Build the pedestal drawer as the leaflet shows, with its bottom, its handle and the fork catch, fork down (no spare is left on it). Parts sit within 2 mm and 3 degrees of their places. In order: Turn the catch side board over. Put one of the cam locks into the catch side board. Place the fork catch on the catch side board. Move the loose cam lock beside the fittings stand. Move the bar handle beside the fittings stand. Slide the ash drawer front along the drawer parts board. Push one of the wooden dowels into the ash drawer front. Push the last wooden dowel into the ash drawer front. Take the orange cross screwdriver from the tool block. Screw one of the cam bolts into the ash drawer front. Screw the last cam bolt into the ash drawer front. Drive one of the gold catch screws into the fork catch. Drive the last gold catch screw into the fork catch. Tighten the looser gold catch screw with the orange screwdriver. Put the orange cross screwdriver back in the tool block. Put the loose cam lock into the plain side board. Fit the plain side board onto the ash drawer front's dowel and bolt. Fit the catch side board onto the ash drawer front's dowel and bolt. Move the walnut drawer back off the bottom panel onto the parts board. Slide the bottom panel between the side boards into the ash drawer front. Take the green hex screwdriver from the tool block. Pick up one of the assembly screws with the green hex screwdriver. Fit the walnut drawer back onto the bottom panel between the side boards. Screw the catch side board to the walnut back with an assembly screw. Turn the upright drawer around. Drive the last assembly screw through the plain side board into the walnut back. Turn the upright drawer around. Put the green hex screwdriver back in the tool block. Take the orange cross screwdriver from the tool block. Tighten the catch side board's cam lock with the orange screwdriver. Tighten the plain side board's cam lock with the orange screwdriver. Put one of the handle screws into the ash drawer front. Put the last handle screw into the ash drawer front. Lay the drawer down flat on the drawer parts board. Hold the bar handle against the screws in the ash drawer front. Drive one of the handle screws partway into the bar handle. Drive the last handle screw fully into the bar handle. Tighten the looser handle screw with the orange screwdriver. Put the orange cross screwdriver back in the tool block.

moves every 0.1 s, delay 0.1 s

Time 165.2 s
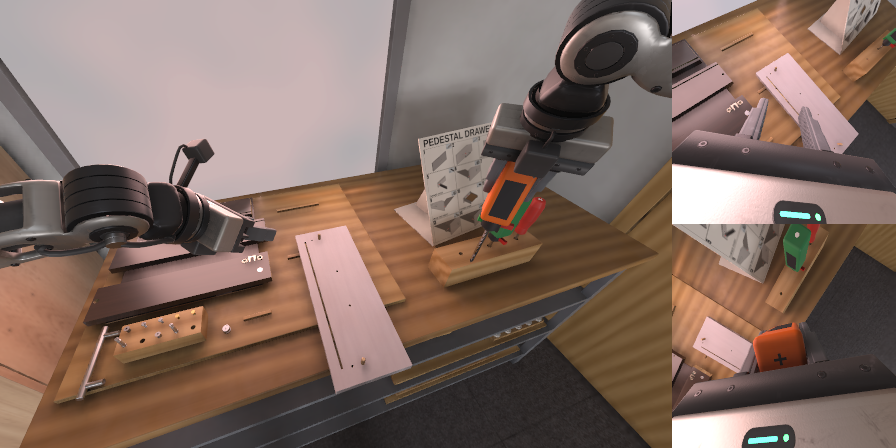C542 R568556332517593532588500452042e617514274 L469575331540569560583500445044e383537264

R499499500 B500500574
B500500573
B500500568
B500500561
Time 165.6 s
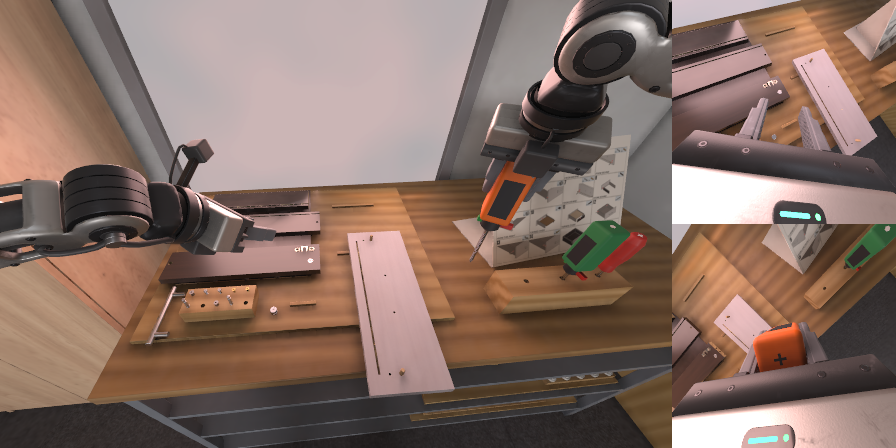C542 R568556332518593531588500452042e616513278 L469575331540569560583500445044e382537261

R501498499 B500500553
B500500543
B500500531
R501499499 L501500500 B500500517
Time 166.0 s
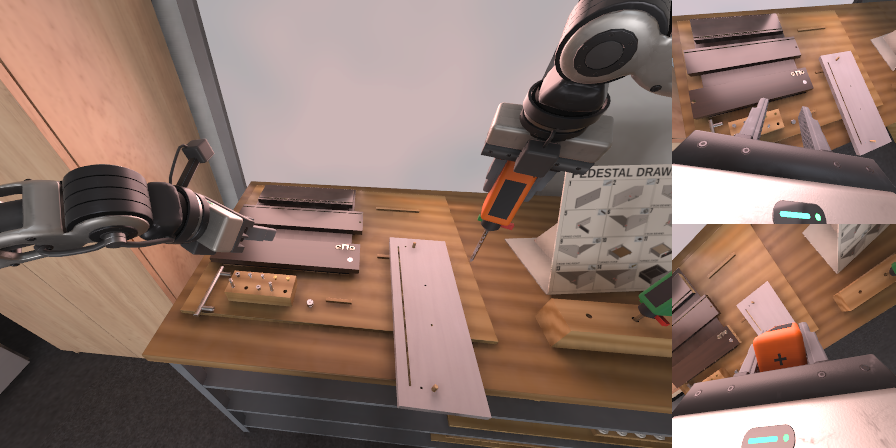C542 R568556332518593532588500452042e617513276 L469575331540569560583500445044e383537263

hold
hold
hold
L500500500
